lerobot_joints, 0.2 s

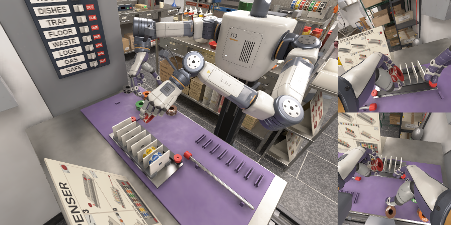R joints 83 45 -70 99 82 -78 77, 581 -123 212, -24 52 -82, 91 -18 -37, 73, tips 15 3 124, 24 91 125, 7 91 126, -10 41 66, -21 39 60. L joints 69 14 -63 92 28 -81 82, 658 -38 183, 21 -33 -92, -97 -21 -15, 34, tips 15 -13 124, 15 -80 125, 6 -45 62, -10 -42 56, -22 -42 51. Torso joints 721. Base. Camera 930 323 568, -55 -53 -65, -71 70 4
{"right_j1.pos": 83.3, "right_j2.pos": 45.0, "right_j3.pos": -70.1, "right_j4.pos": 98.7, "right_j5.pos": 81.9, "right_j6.pos": -77.7, "right_j7.pos": 77.4, "right_grip.pos": 76, "right_thumb_x.pos": 14.8, "right_thumb_y.pos": 3.0, "right_thumb_z.pos": 124.4, "right_index_x.pos": 23.8, "right_index_y.pos": 90.7, "right_index_z.pos": 125.4, "right_middle_x.pos": 6.6, "right_middle_y.pos": 90.9, "right_middle_z.pos": 125.6, "right_ring_x.pos": -10.3, "right_ring_y.pos": 40.7, "right_ring_z.pos": 65.8, "right_little_x.pos": -21.2, "right_little_y.pos": 39.4, "right_little_z.pos": 59.8, "left_j1.pos": 69.5, "left_j2.pos": 14.4, "left_j3.pos": -62.9, "left_j4.pos": 91.7, "left_j5.pos": 28.2, "left_j6.pos": -81.5, "left_j7.pos": 81.6, "left_grip.pos": 36, "left_thumb_x.pos": 15.0, "left_thumb_y.pos": -13.3, "left_thumb_z.pos": 124.3, "left_index_x.pos": 14.9, "left_index_y.pos": -80.1, "left_index_z.pos": 125.5, "left_middle_x.pos": 6.1, "left_middle_y.pos": -45.3, "left_middle_z.pos": 62.4, "left_ring_x.pos": -9.9, "left_ring_y.pos": -41.9, "left_ring_z.pos": 56.3, "left_little_x.pos": -21.6, "left_little_y.pos": -41.5, "left_little_z.pos": 51.1, "t1.pos": 721.3, "forward.pos": 0.0, "left.pos": 0.0, "turn_left.pos": 0.0}

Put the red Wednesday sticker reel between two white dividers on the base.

{"right_j1.pos": 82.5, "right_j2.pos": 47.1, "right_j3.pos": -71.8, "right_j4.pos": 103.9, "right_j5.pos": 79.5, "right_j6.pos": -75.2, "right_j7.pos": 71.5, "right_grip.pos": 76, "right_thumb_x.pos": 14.9, "right_thumb_y.pos": 3.1, "right_thumb_z.pos": 124.5, "right_index_x.pos": 24.6, "right_index_y.pos": 90.8, "right_index_z.pos": 125.4, "right_middle_x.pos": 6.5, "right_middle_y.pos": 91.6, "right_middle_z.pos": 125.6, "right_ring_x.pos": -10.3, "right_ring_y.pos": 40.8, "right_ring_z.pos": 65.0, "right_little_x.pos": -21.7, "right_little_y.pos": 39.5, "right_little_z.pos": 59.1, "left_j1.pos": 73.6, "left_j2.pos": 12.7, "left_j3.pos": -64.0, "left_j4.pos": 82.4, "left_j5.pos": 34.9, "left_j6.pos": -81.4, "left_j7.pos": 70.1, "left_grip.pos": 20, "left_thumb_x.pos": 16.0, "left_thumb_y.pos": -27.0, "left_thumb_z.pos": 122.5, "left_index_x.pos": 16.0, "left_index_y.pos": -66.6, "left_index_z.pos": 124.1, "left_middle_x.pos": 6.2, "left_middle_y.pos": -45.3, "left_middle_z.pos": 62.3, "left_ring_x.pos": -10.4, "left_ring_y.pos": -41.5, "left_ring_z.pos": 56.8, "left_little_x.pos": -20.9, "left_little_y.pos": -40.7, "left_little_z.pos": 51.7, "t1.pos": 720.6, "forward.pos": 0.0, "left.pos": 0.1, "turn_left.pos": 0.0}
